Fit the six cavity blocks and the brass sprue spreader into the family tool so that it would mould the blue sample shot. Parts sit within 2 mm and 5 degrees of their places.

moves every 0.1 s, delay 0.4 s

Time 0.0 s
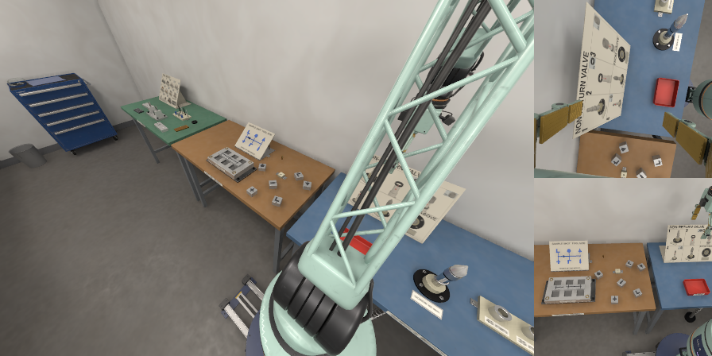C543 R633615401500600500433500426176e574454333

hold
R495500504500498500500
R487500511500494500500
R474500521500488500500
R461500531500482500500
R453500537500478500500
R449501540500477500500
R449501540501478501500
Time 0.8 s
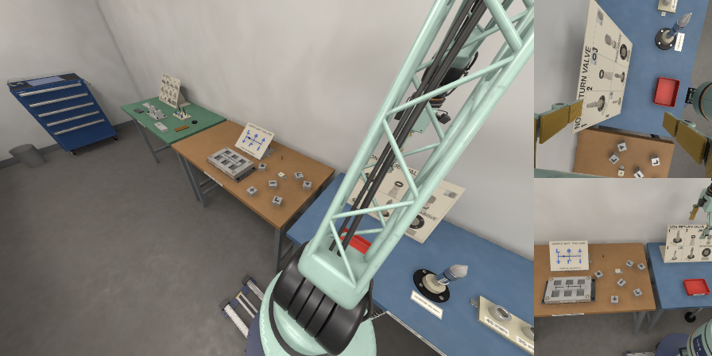C543 R630615404500600500437500422176e573454334

R449501540501478501500
R450502540501478502500
R449503540501477502500
R450503541501477502500
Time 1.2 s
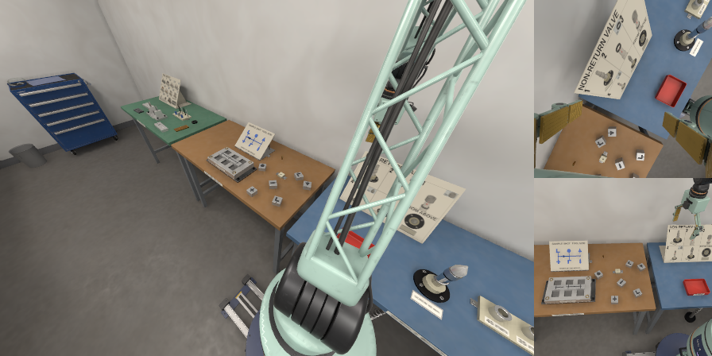C543 R611615419501600499464500407176e565455341

R449503540502478502460
R449504541502478502460
R449505540501478502460
R448505541501478502500
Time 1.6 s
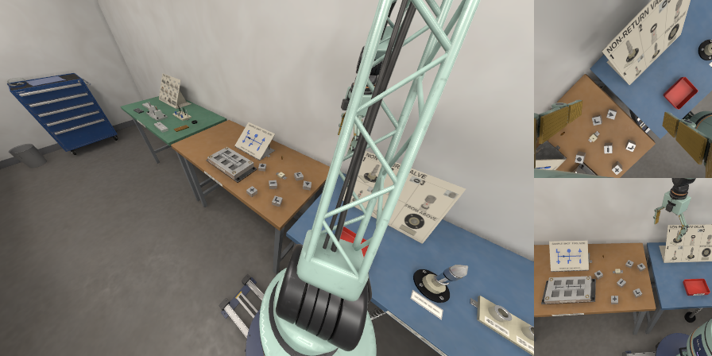C543 R590616435502600498496499400176e556457350

R449506541502478502460
R449507540502477502460
R450507540502477502460
R451508540501478502460
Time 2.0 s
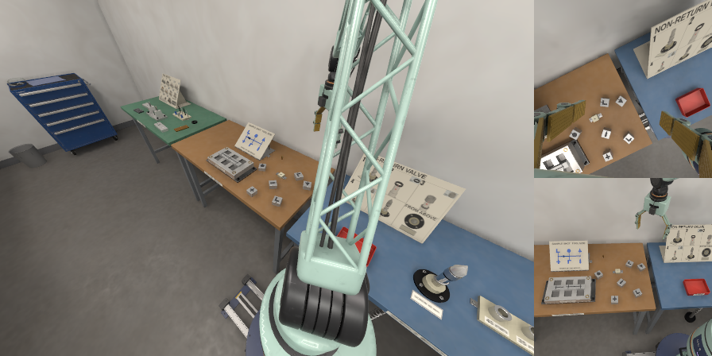C543 R569617452502600498527498404159e547461360

R451508539501478502460
R456508535502478502471
R464507529502478502500
R474505522502482502500
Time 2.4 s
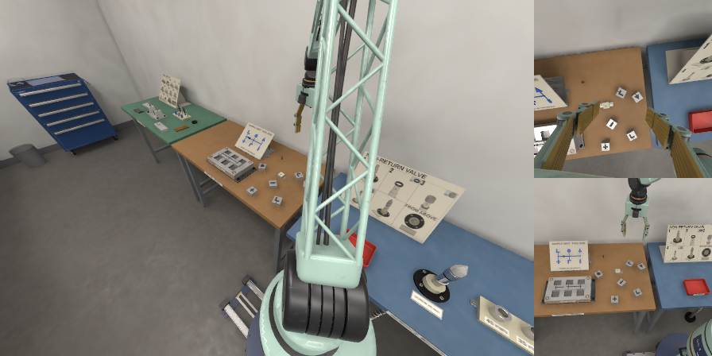C543 R549620468502600499557498418104e537467371

R482505516502487502500
R490503508502493501500
R496502503
R500502501501500501500
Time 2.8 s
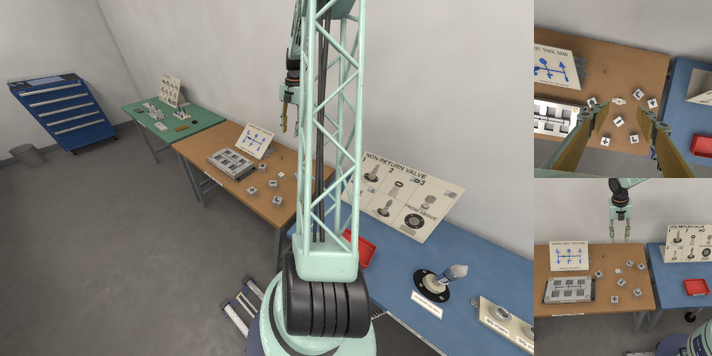C543 R532623482501600499579498439068e529475382

R501501500
hold
hold
hold
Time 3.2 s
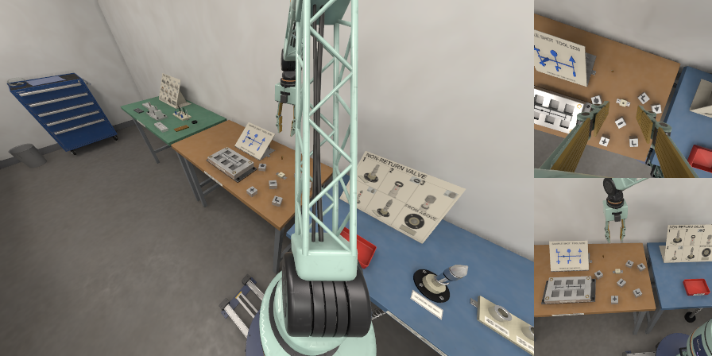C543 R528624485501600500585499447068e526477385

R499506492500499500500
R497514482
R494524469500498500500
R491531460500497500500
R490536453500496500500
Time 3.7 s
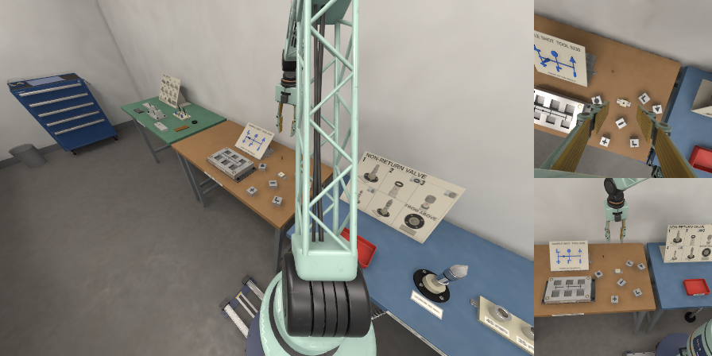C543 R528624485500600500584500446068e527477385

R490537451500496500500
R491538450499496500500
R490538450499496500500
R490538450499496500500
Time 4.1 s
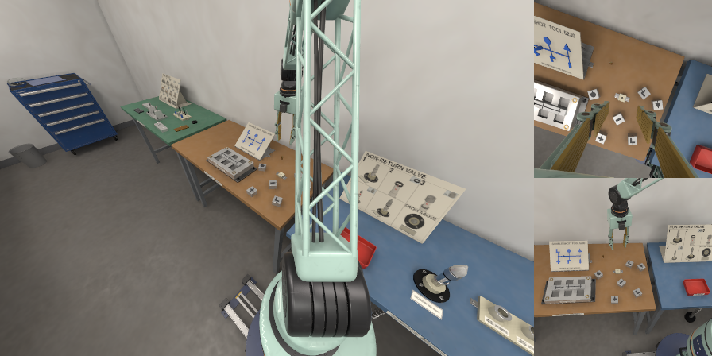C543 R526633474500600500586500449068e525474382

R490538450499497500500
R491538451498497501500
R490538451498496501500
R491538452499496500500
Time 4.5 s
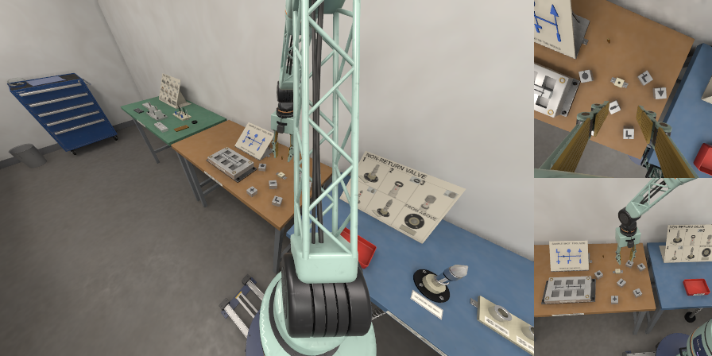C543 R522649453500600501589500454068e523472379

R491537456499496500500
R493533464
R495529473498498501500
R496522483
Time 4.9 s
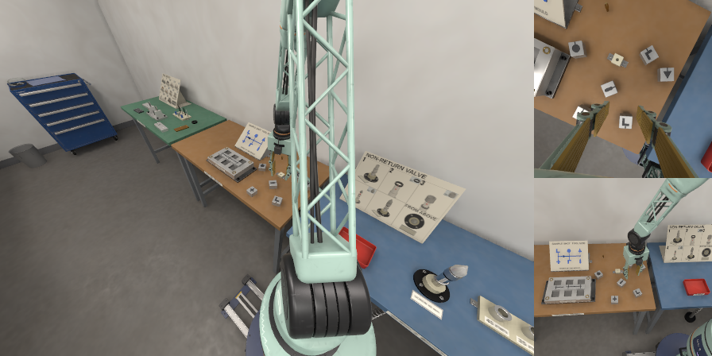C543 R518665433500600501591500458068e520474381

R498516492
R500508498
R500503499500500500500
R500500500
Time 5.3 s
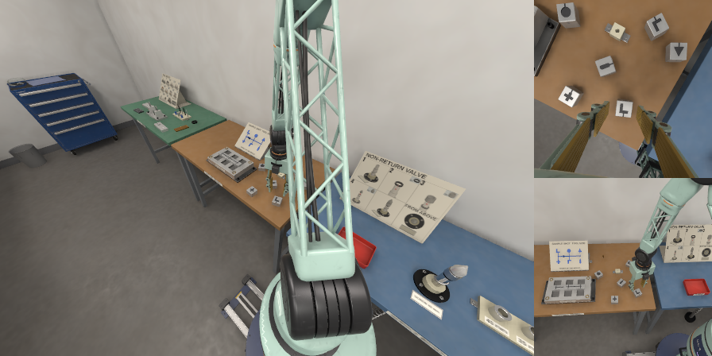C543 R515679418500600501593500462068e517480388

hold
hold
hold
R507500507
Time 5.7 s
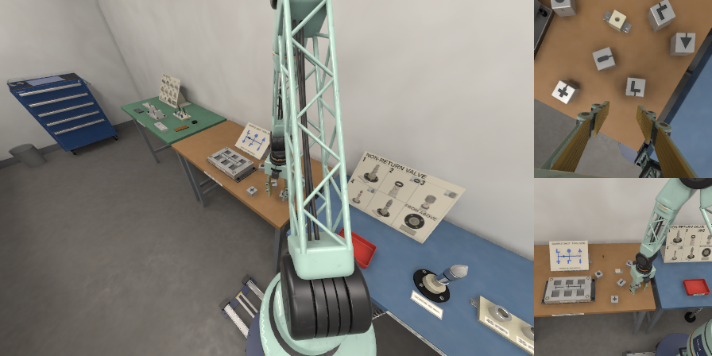C543 R514684415500600500593500463068e516484391

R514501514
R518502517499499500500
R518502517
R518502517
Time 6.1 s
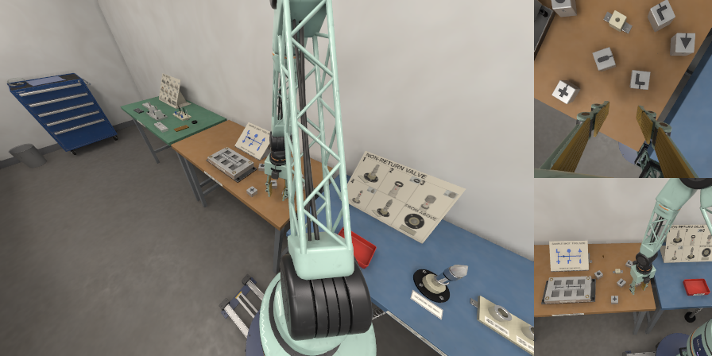C543 R514683415500600500593500463068e516483391

R517504516501499500500
R512508512
R507513507
R503516502
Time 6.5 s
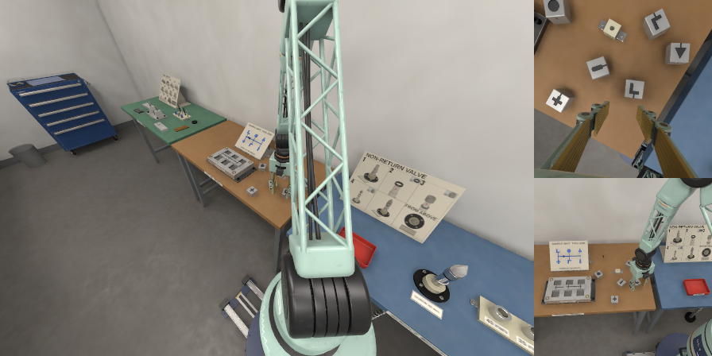C543 R520684422500600499593500464068e522485393

R502516501501500499460
R500512500501500499460
R500507500501500499460
R499503500501500500460
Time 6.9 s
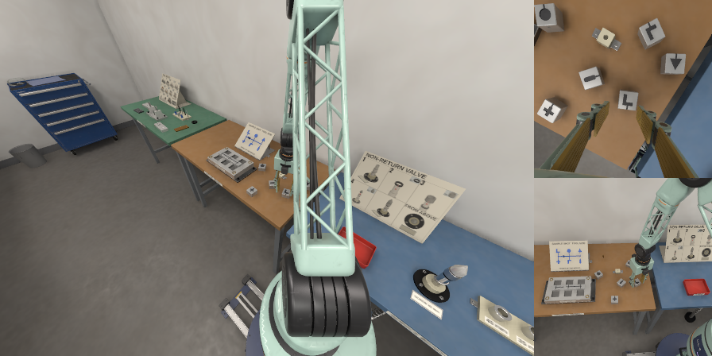C543 R525687427499600499594501465068e526489397

R500502500500500500490
R500502500500500500490
R500502500500500501490
hold
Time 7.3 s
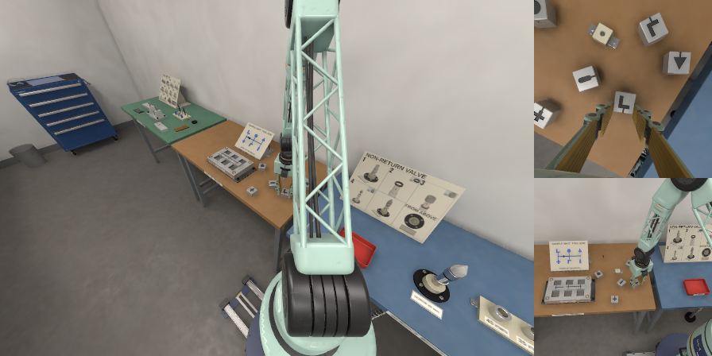C543 R526692427500600500594500465048e525493400

hold
hold
R499502500500500500521
hold
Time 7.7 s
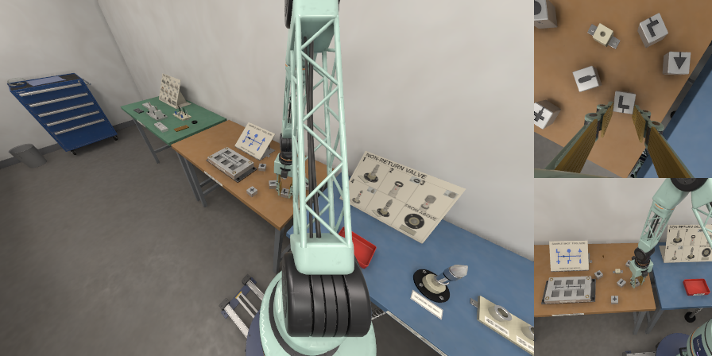C543 R526692427500600500594500465047e526493400

hold
R500501500500500501500
hold
hold
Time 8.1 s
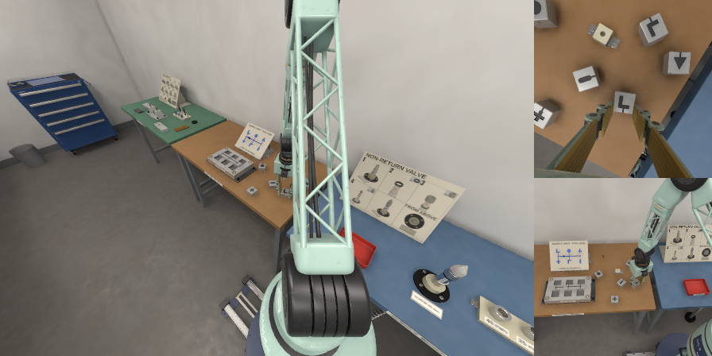C543 R526692427501600500594500465047e525493400

R502500503
R504501509500501500500
R505501512
R503500511
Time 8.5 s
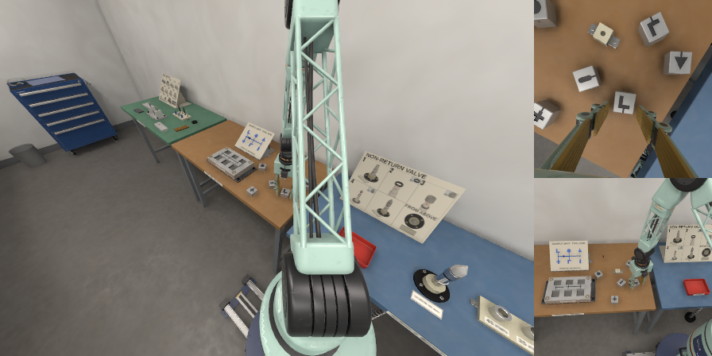C543 R526692427500600500594500465068e526493401

R502500506
hold
hold
R500499499500500500460
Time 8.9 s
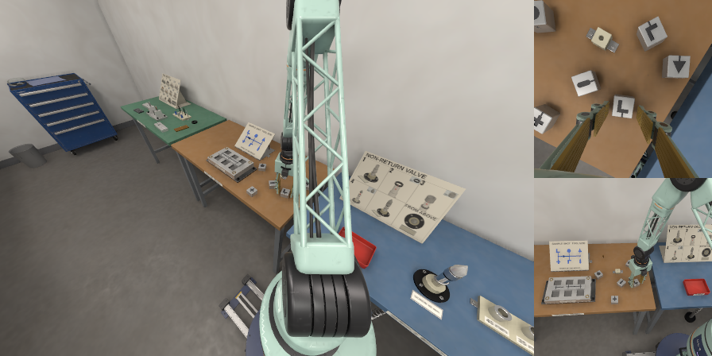C543 R527693430500600500593500464068e527494401

R500499500500500500460
R500500500500500500460
R500501500500500500460
R500500500500500500460
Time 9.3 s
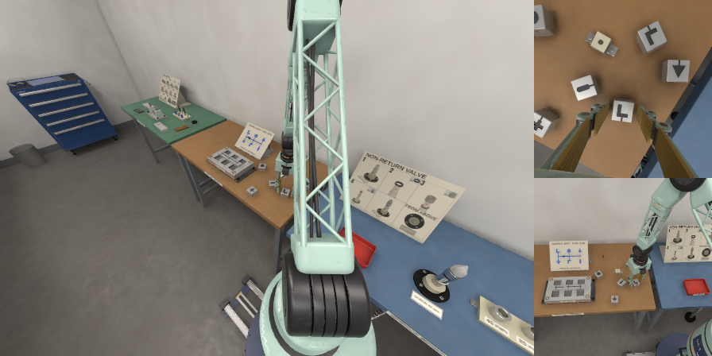C543 R528693431500600500593500464069e527494402

R500500500500500500490
R500500500500500500490
R500500500500500500490
hold
